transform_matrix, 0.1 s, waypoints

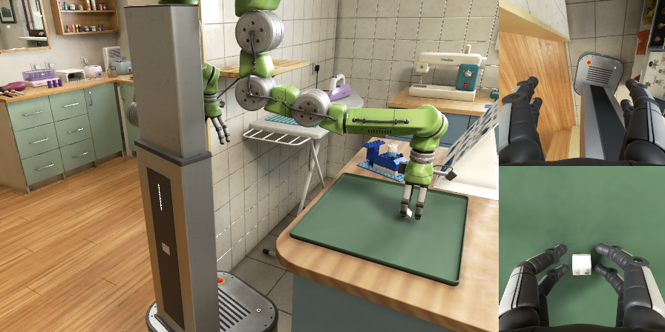R 273 -619 29, 0 0 -100, -95 -30 0, 42, tips 19 -29 147, 18 29 146, -18 29 147, -18 -29 147. L 193 199 78, 0 1 -100, 18 -98 -1, 126, tips 18 74 147, 18 -74 147, -18 -74 147, -18 74 147. Base. Camera -705 -986 549, 63 68 -38, 73 -69 -1
right matrix: 0.301 -0.954 -0.001 0.273 -0.954 -0.301 0.003 -0.619 -0.003 0.001 -1.000 0.029; gripper: 0.042; thumb: 0.019 -0.029 0.147; index: 0.018 0.029 0.146; middle: -0.018 0.029 0.147; ring: -0.018 -0.029 0.147
left matrix: 0.984 0.176 0.001 0.193 0.176 -0.984 0.005 0.199 0.002 -0.005 -1.000 0.078; gripper: 0.126; thumb: 0.018 0.074 0.147; index: 0.018 -0.074 0.147; middle: -0.018 -0.074 0.147; ring: -0.018 0.074 0.147
base: 0.000 0.000 0.000

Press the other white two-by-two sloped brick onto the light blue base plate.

right matrix: 0.294 -0.956 -0.001 0.273 -0.956 -0.294 -0.005 -0.618 0.005 0.003 -1.000 0.026; gripper: 0.036; thumb: 0.019 -0.025 0.147; index: 0.018 0.025 0.146; middle: -0.018 0.025 0.147; ring: -0.018 -0.025 0.147
left matrix: 0.986 0.165 0.002 0.192 0.165 -0.986 0.004 0.199 0.003 -0.004 -1.000 0.078
